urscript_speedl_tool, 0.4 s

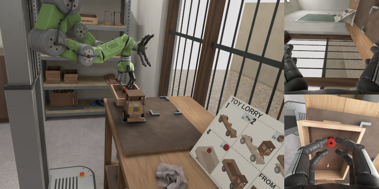R -63 431 1215, 5 100 -2, 91 -4 40, 17, tips 18 -17 147, 18 17 147, -18 17 147, -18 -17 147. L 73 255 1438, 57 0 -82, 0 100 -1, 126, tips 18 97 130, 18 -97 132, -18 -98 131, -18 98 132. Base. Camera 1364, 3 36 93, 100 -8 0

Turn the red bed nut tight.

speedl(in_tool([0.001, 0.003, 0.000, -0.08, 0.10, -2.05]), a=5) # right
rq_move(220) # right
set_thumb([0.000, 0.000, 0.000]) # right
set_index([0.000, 0.000, 0.000]) # right
set_middle([0.000, 0.000, 0.000]) # right
set_ring([0.000, 0.000, 0.000]) # right
speedl(in_tool([0.000, 0.000, 0.000, 0.00, 0.00, 0.00]), a=5) # left
rq_move(0) # left
set_thumb([0.000, 0.000, 0.000]) # left
set_index([0.000, 0.000, 0.000]) # left
set_middle([0.000, 0.000, 0.000]) # left
set_ring([0.000, 0.000, 0.000]) # left
set_base([0.000, 0.000, 0.000])
